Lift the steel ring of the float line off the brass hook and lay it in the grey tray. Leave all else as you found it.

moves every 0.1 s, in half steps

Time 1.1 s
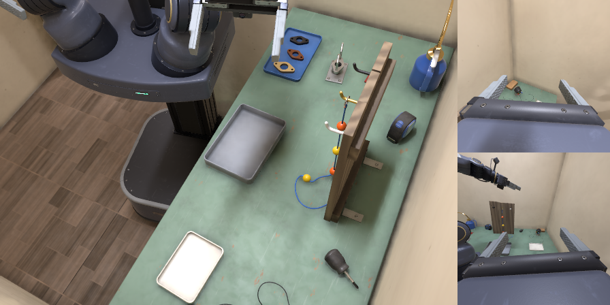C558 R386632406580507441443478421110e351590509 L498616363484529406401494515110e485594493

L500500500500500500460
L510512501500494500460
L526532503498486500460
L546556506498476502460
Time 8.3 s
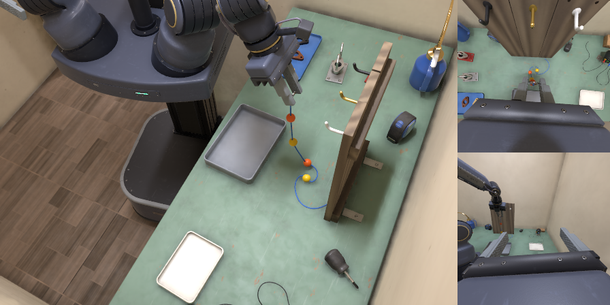C558 R386632406580507441443478421110e351590508 L524674388538590478451500413023e487586468

L450588512500506500500
L448590511
L448590511500506502500
L450588513
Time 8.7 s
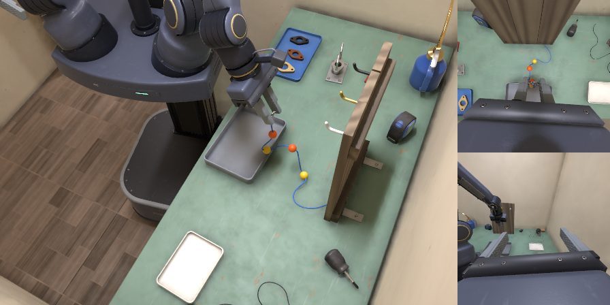C558 R386632406580507441443478421110e351590509 L512695390537590477447500415023e491585460

L450588513500504500500
L454580510500504500500
L463562507
L475542505498502502500
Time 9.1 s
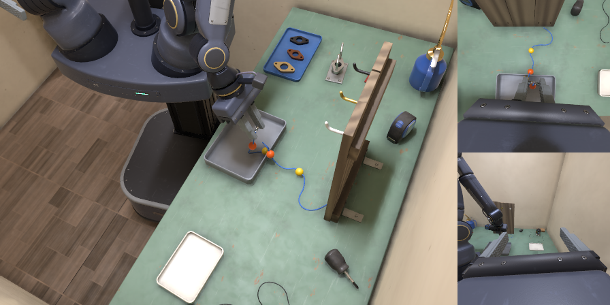C558 R386632406580507441443478421110e351590509 L504709392537590477445501416023e500589442

L488520502
hold
hold
L502498502
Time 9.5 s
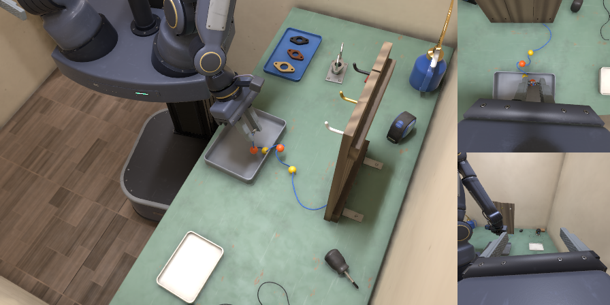C558 R386632406580507441443478421110e351590508 L503711392536590476445500417023e502590439

hold
hold
hold
hold
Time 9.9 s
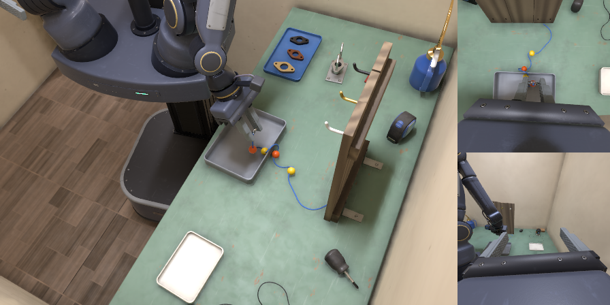C558 R386632406580507441443478421110e351590508 L503711392536590476445500417023e502590439

hold
hold
hold
L489516505
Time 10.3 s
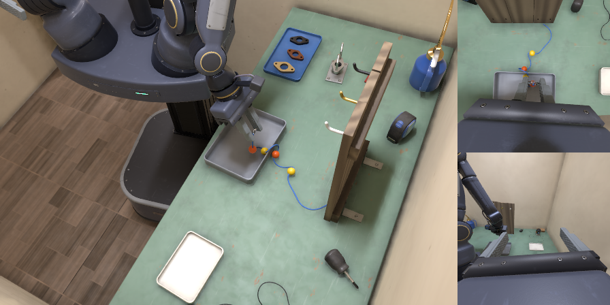C558 R386632406580507441443478421110e351590508 L503711392536590476445500417023e502590439

L479534507e532528442
L468554512e545548407
L464564513e543568387
L460566513e534580379
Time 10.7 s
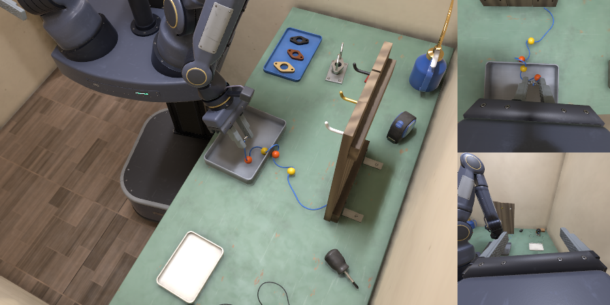C558 R386632406580507441443478421110e351590508 L496723395536590476445500417023e509599422

L462560513
L468550514
L477536509
L483526508
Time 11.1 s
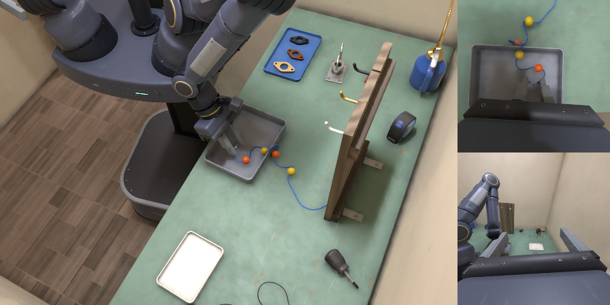C558 R386632406580507441443478421110e351590508 L490732397536590476445500417023e512614402

L485522506
L491512505
hold
hold
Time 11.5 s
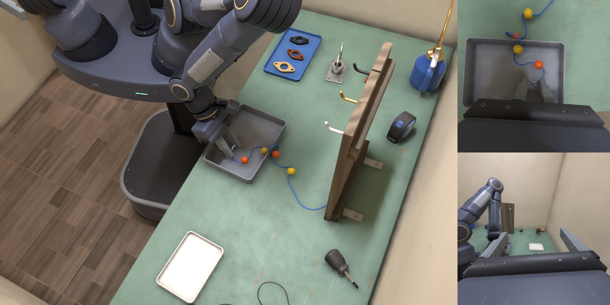C558 R386632406580507441443478421110e351590508 L488735397536590476445500417023e512620397

hold
L500500502
L500500502500500500527
hold
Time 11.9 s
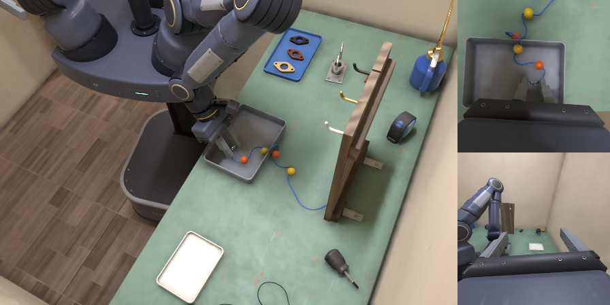C558 R386632406580507441443478421110e351590508 L488735397536590476445500417023e512620397

hold
L500496502
hold
L500498500
